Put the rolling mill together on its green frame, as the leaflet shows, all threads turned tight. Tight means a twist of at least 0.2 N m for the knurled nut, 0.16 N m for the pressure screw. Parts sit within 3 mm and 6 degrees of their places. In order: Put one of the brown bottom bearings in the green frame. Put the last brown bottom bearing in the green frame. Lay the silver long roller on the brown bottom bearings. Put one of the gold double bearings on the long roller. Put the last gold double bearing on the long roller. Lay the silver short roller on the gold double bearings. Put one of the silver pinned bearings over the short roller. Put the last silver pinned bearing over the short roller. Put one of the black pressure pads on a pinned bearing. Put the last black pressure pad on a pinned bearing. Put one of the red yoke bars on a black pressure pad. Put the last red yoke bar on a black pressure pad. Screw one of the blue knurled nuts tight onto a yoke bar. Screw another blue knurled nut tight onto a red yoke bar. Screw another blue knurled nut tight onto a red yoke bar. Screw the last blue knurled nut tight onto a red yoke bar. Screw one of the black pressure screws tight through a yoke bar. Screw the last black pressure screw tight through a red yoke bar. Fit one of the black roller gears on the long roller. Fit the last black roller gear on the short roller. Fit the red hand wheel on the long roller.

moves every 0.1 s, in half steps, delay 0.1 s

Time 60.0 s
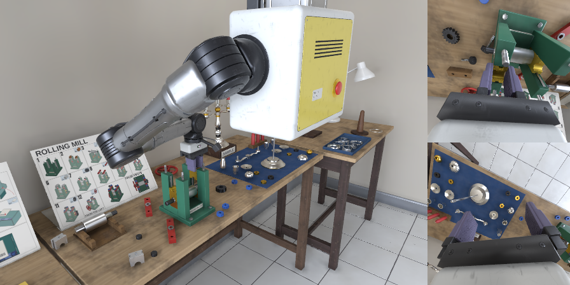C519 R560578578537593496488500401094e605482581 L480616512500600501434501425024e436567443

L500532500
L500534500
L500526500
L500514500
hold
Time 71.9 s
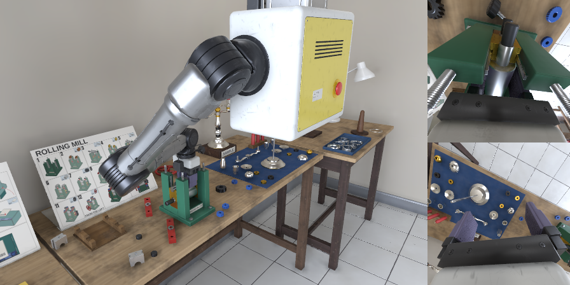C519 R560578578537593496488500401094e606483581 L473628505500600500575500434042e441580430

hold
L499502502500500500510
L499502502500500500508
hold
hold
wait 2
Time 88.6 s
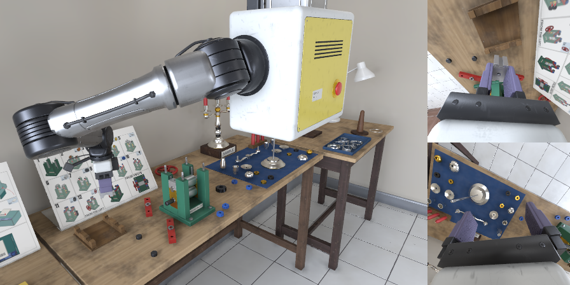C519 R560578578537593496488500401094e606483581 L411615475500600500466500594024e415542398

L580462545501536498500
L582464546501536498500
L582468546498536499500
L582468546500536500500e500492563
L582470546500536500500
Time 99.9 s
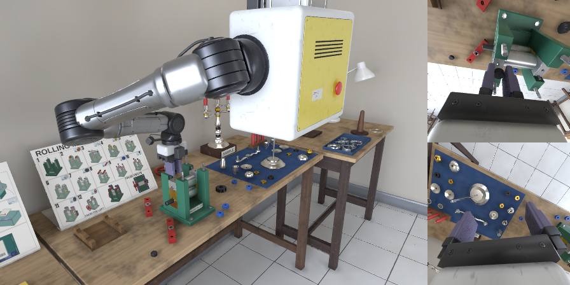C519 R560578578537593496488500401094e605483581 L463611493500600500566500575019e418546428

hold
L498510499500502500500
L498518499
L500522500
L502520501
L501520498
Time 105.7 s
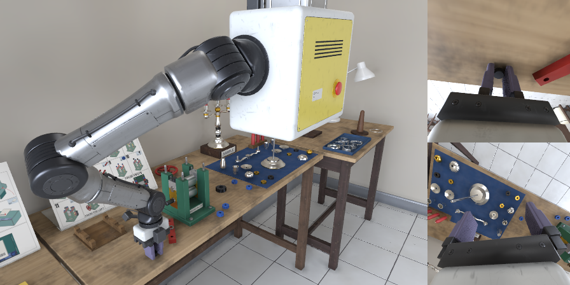C519 R560578578537593496488500401094e606483581 L452655440500600500566500575020e423556385

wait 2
L500462500
L500422500
L498400501
L502396507
L513398527e483458501
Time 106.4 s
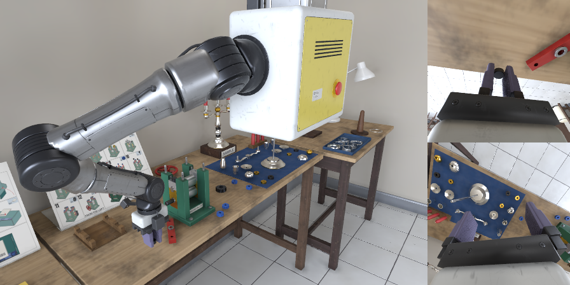C519 R560578578537593496488500401094e606483581 L452644440500600500566500575019e421549380

L520408550
L527418571
L533428579
L535438586
L535446590
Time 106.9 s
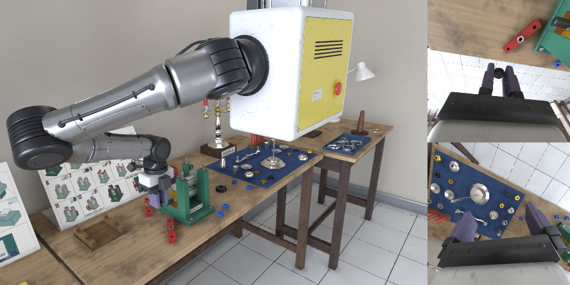C519 R560578578537593496488500401094e606483581 L457617454500600500566500575019e416543389

L536450595
L536456595
L538460595
L539466598e513494610
L539474600
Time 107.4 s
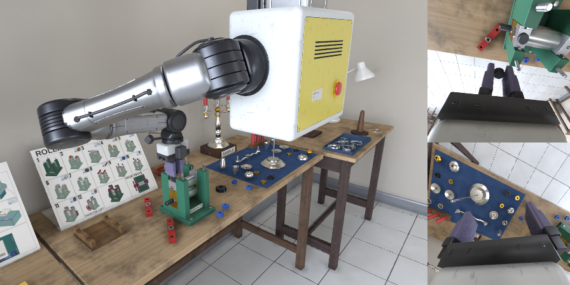C519 R560578578537593496488500401094e605483581 L466605477500600499566500575019e415544418

L538482601
L541496600
L538512595
L529536569
L517552541
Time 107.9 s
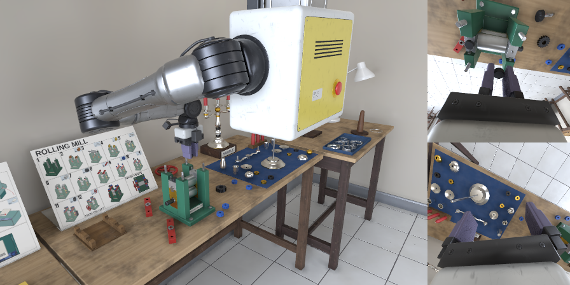C519 R560578578537593496488500401094e605483581 L478601507500600499566501575019e424545447

L506548514
L499534502
L498518499
L498508499
hold
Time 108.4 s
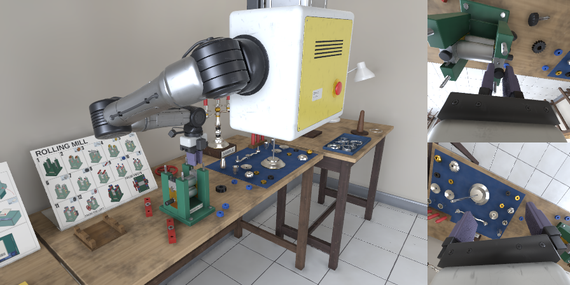C519 R560578578537593496488500401094e605483581 L480611513500600500566500575019e429550451

hold
hold
L500510500
L500520500
L500522500500502500500
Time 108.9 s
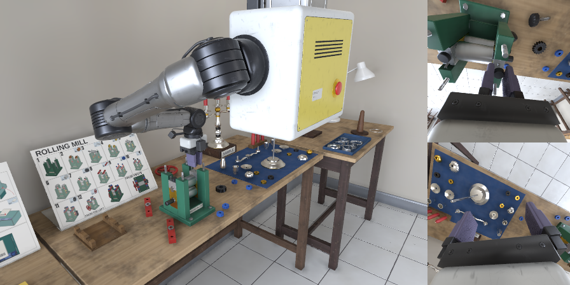C519 R560578578537593496488500401094e606483581 L480612513500600500566500575019e429551451

L500520500
L500520500
L500518500
L500510500
hold
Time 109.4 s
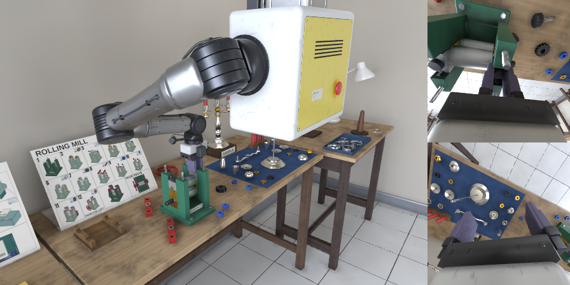C519 R560578578537593496488500401094e606483581 L480618513500600500567500574019e430554450

hold
L500502500500500500510
hold
hold
hold
hold
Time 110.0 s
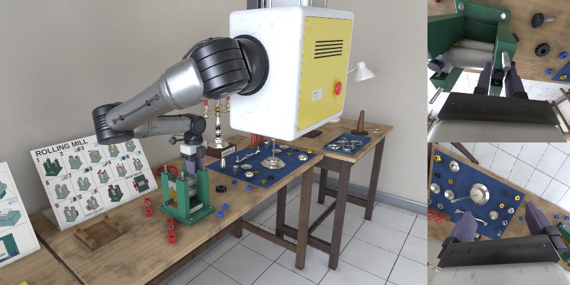C519 R560578578537593496488500401094e606483581 L480618513500600500567500574029e430554450

hold
L500476500
L496450499500502500500
L480432498500508500500
L457430497500516500504
L428448495500520500500
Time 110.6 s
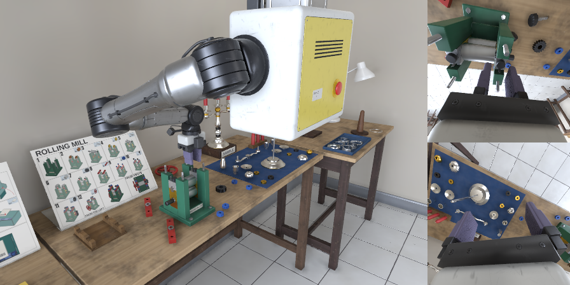C519 R560578578537593496488500401094e606483581 L478609512500600500569500572029e428549450

L405474490500520500507
L395502489500522500500
L395522489500522500506
L400540491500522500500
L407552491500522500500
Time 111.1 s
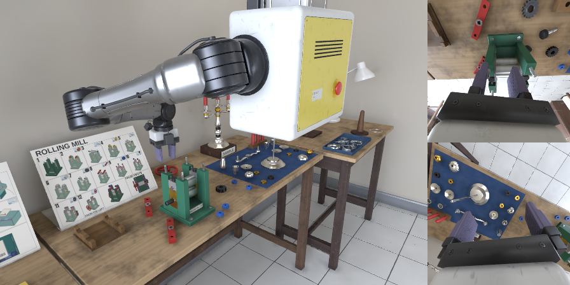C519 R560578578537593496488500401094e606483581 L451605510500600500583500556040e419541438

L419568492500522500500
L433582492500522500500
L457596495499520502500e513534504
L480606498501520502500e521540515
L494606500502522501500e528550519
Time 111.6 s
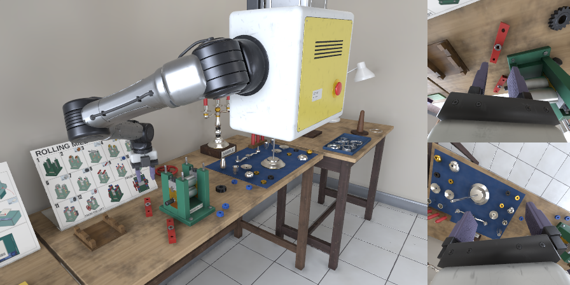C519 R560578578537593496488500401094e606483581 L433627508500600499593500538040e420547434

L500596500500520500500
L502572501500512500500
L502542501
L502520501
hold
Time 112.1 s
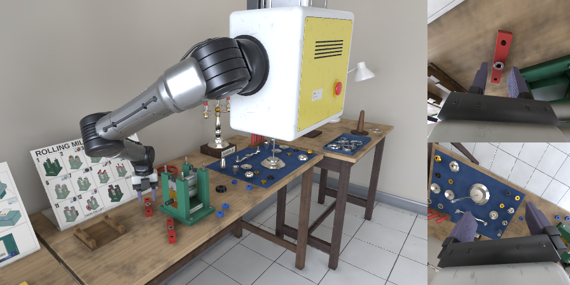C519 R560578578537593496488500401094e606483581 L433646508501600499596500527040e426558438

hold
L500500500
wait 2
L500516500
L500534500
L502538501
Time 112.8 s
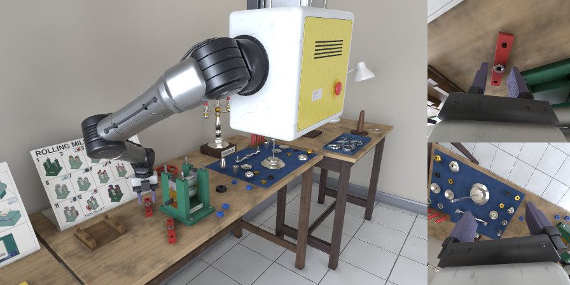C519 R560578578537593496488500401094e606483581 L432649508500600500596500527040e427559438

L500532500
L498518499
hold
hold
L500500500502500501460
hold
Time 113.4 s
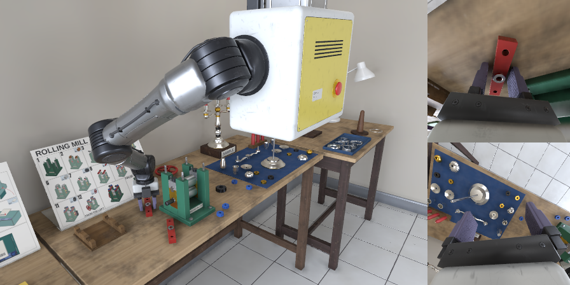C519 R560578578537593496488500401094e606483581 L433654508500600500596500527040e430563440

hold
hold
hold
hold
hold
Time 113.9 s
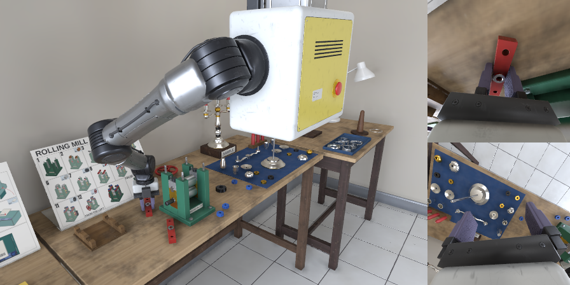C519 R560578578537593496488500401094e606483581 L433654508500600500596500527024e430563440

hold
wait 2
L500466500500494500500
L500430500500490500500
L495406503500484500500
L498396501498480499500e463444483
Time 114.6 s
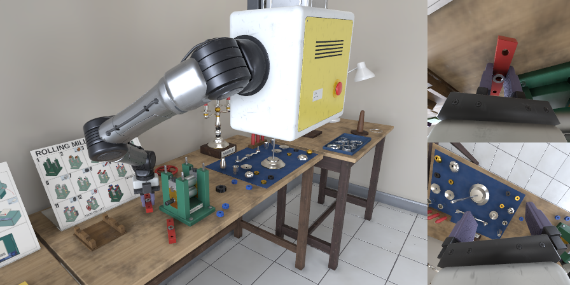C519 R561578578537593495488500401094e606483581 L433647508500600501595500530024e427559438

L499394502498480499500e467442484
L500394500500478500500e471446485
L510396495500478500500
L522400490500480500500
L537408482500480500500
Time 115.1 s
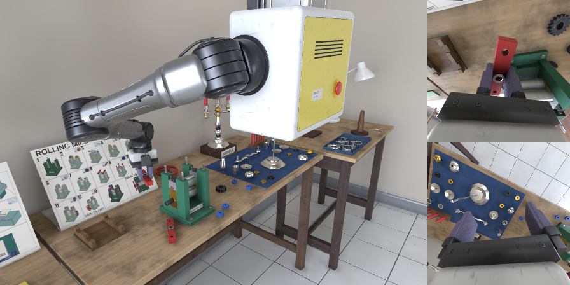C519 R560578578537593496488500401094e606483581 L434620507500600500588500548024e419545432

L552418474500478500500
L566428468500478500500
L574440464498478499500
L581454462499478498500
L581474462501480498500e500500500
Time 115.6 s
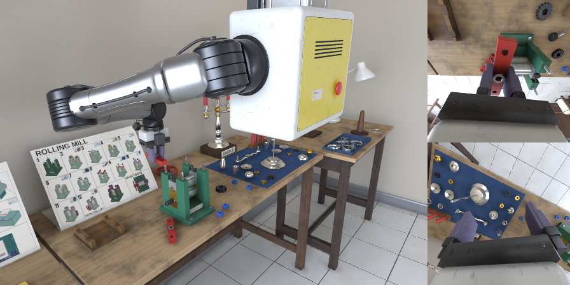C519 R560578578537593495488500401094e606483581 L449599500499600500576500565024e415537427

L564504469500484500500
L539526481500488500500
L517532491
L505528497
L500516500
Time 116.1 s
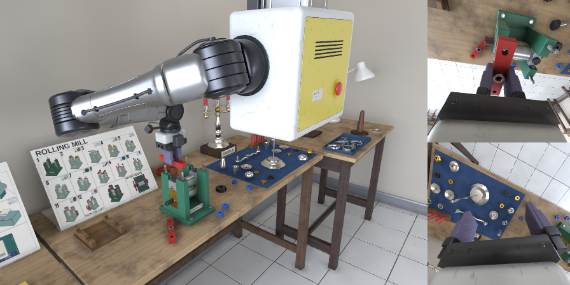C519 R560578578537593496488500401094e606483581 L463601493500600501567500574024e416541427

hold
L500498500500498500500
hold
hold
L499506502
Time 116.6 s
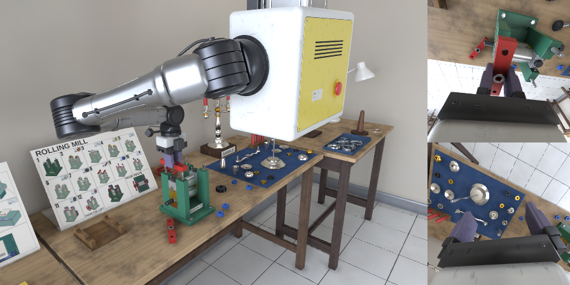C519 R560578578537593496488500401094e606483581 L463603493500600501567500575024e417543427

L499514502
L500518500
L500516500500498500500
hold
hold
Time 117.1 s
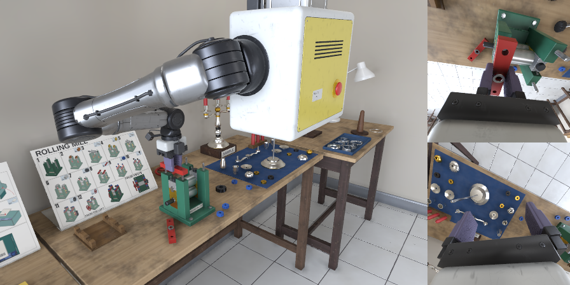C519 R560578578537593496488500401094e606483581 L463607493500600500566500575024e417545427

hold
L498512499
L500524500
L501526498
L500518500
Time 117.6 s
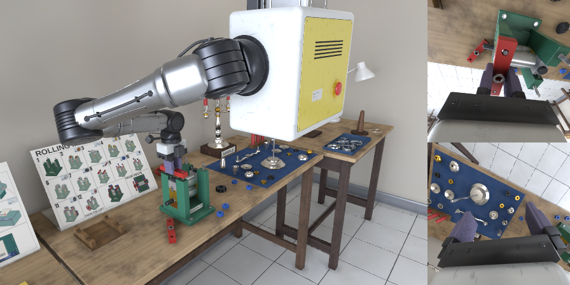C519 R560578578537593496488500401094e606483581 L463610493500600500566500575024e418546427

hold
hold
L500500500
hold
L500502500500500500510
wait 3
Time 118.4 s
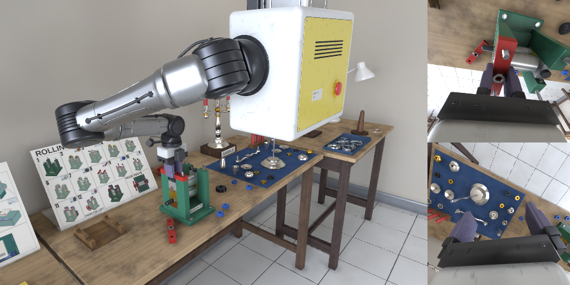C519 R560578578537593496488500401094e606483581 L463613493500600500566500575024e418548427

hold
hold
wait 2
L501476498
L506452495500502500500
L518438482500510500500
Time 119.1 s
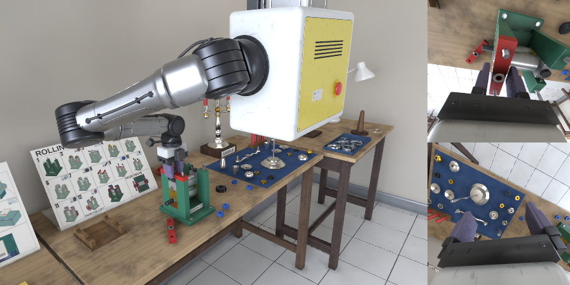C519 R560578578537593496488500401094e606483581 L463611493500600500566500575034e418547427

L534438464500516500500
L546442445500520500500
L549452433498522499503
L544480423498522499500
L536512417498520499505
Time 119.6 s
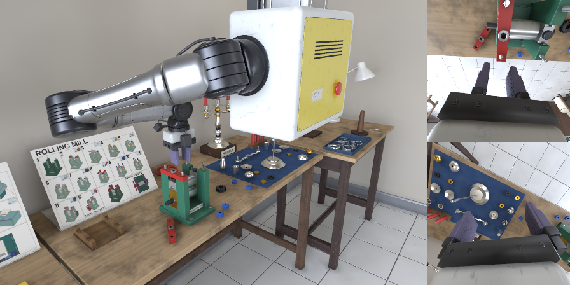C519 R560578578537593495488500401094e606483581 L472595482500600501576500565034e415540424

L519548422498520499500
L501572440500522500500
L485586460500522500500
L474592475500522500500
L462592493500522500500
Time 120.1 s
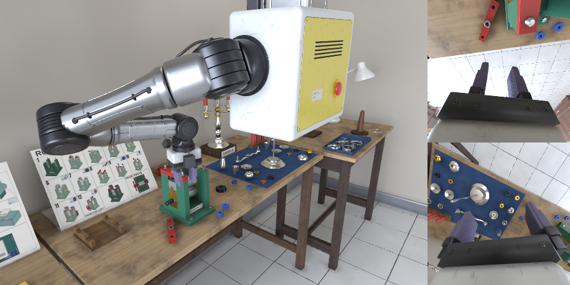C519 R560578578537593495488500401094e606483581 L476606465500600500587500549039e416546411

L455588509500522500500e505510497
L449582524500520500500
L448576532500520500500
L465576525500520500500
L483576514500518500500
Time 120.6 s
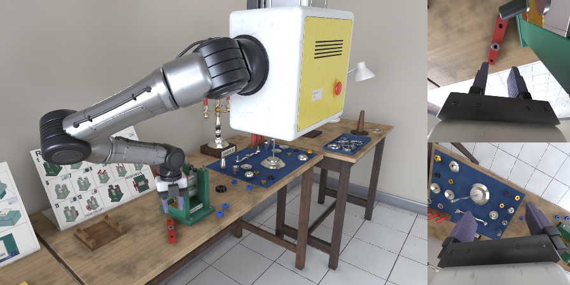C519 R560578578537593496488500401094e606483581 L463633467500600500596500529039e417550410

L496558505
L499534502502502501500
L498516499
hold
L500500500500500500500
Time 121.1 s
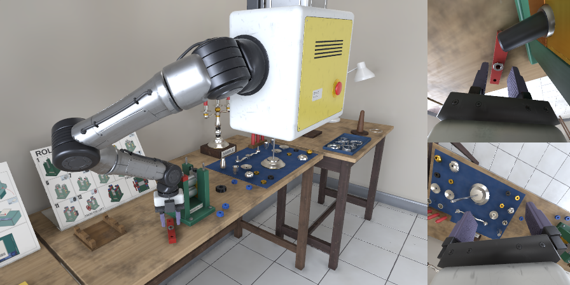C519 R560578578537593496488500401094e605483581 L461646469500600500598500521039e420556414

hold
hold
L498516499
L498534499
L501538498
L502532499
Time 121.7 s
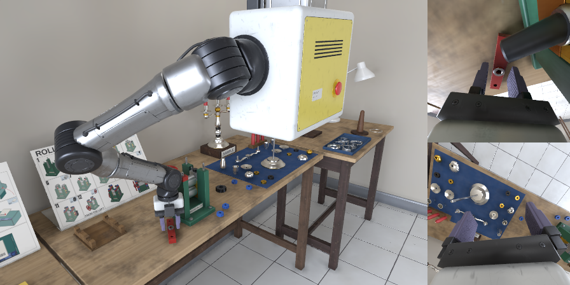C519 R560578578537593496488500401094e606483581 L461651469500600500598500521039e421558414

L500518500
L500506500
hold
L500500500500500500461
hold
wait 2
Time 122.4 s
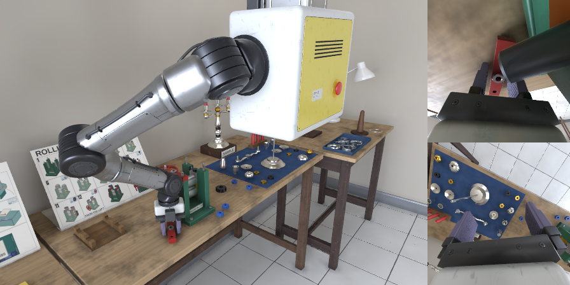C519 R560578578537593496488500401094e606483581 L461654469500600500598500521038e422560415

hold
hold
hold
hold
L506486495500492500500
L514472489500482500500
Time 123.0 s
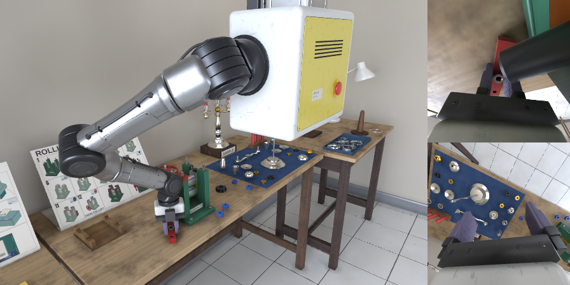C519 R560578578537593496488500401094e606483581 L461654469500600500598500521024e422560415

L521470485500472500500
L526470485500466500500
L527470487500464500500
L528470492500464500500
L527468494500462500500
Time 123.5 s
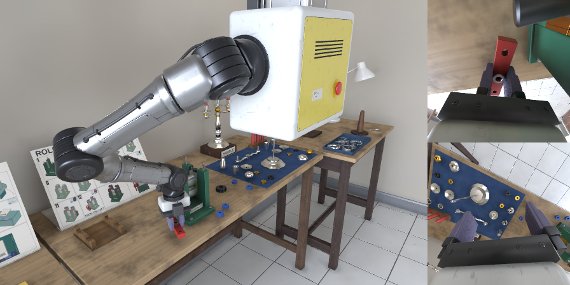C519 R560578578537593496488500401094e606483581 L467647465500600500589500546024e422561409

L526466497500462500500
L523466501500464500500
L522464504500464500500
L521464506500464500500
L521464506500464500500
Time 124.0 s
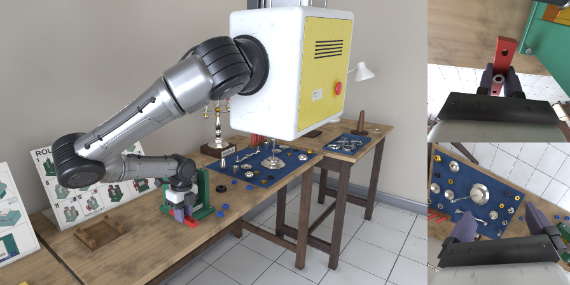C519 R560578578537593496488500401094e606483581 L473638465500600500567500574024e424563407

L520464508500464500500
L518464510498462499500
L517464512498462499500
L517464513500464500500
L514464515500464500500
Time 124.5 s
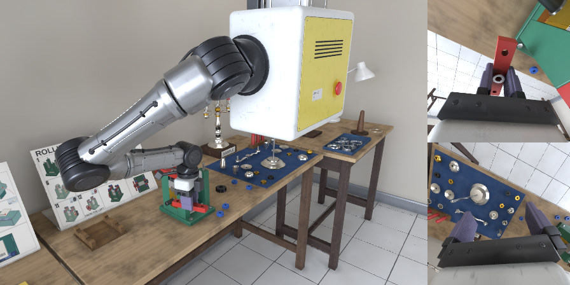C519 R560578578537593496488500401094e606483581 L479628467500600500537500593024e425566408

L514462515500464500500
L514462517500462500500
L514464517500462500500
L513466519500464500500
L511464520500464500500
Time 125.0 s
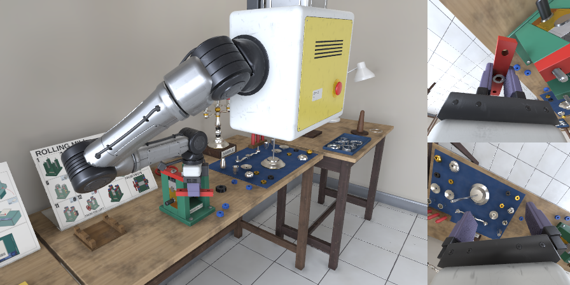C519 R560578578537593496488500401094e606483581 L483619471500600500502500600024e427568411

L511464520500464500500
L511464520500464500500
L510464522500462500500
L510464522500462500500
L510466524500464500500e505500533
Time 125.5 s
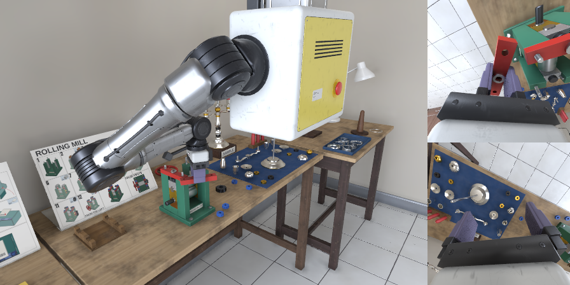C519 R560578578537593496488500401094e606483581 L486609477500600500467500594024e430571418

L508466523500464500500e492480541
L505466525500464500500e484464547
L505466525500464500500e481456549
L507466525500464500500e486460546
L505466526500462500500e489462543
